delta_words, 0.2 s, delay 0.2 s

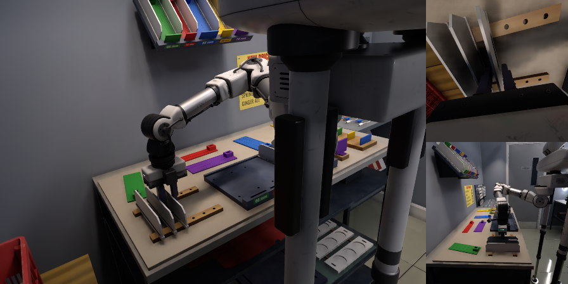R -162 430 681, 0 100 0, 84 0 54, 22. Base. Camera 484, -3 36 93, 100 9 0

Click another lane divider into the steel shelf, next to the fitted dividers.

R down 11 tipaway 0 close 22 B500500500
